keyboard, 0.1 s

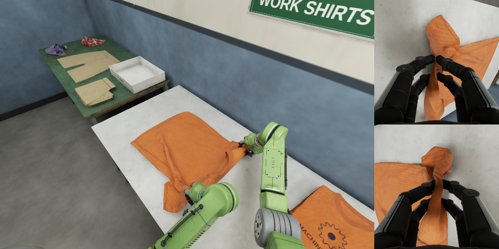R 290 701 520, -10 90 43, 64 39 -66, 0, tips 19 -3 147, 18 11 147, -18 5 146, -18 -5 148. L 20 701 279, -28 88 37, -60 -47 65, 0, tips 18 5 148, 18 -10 148, -18 -6 148, -18 5 146. Base. Head 0 46. Camera 831, 0 72 70, 100 0 0

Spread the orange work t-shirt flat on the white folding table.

-
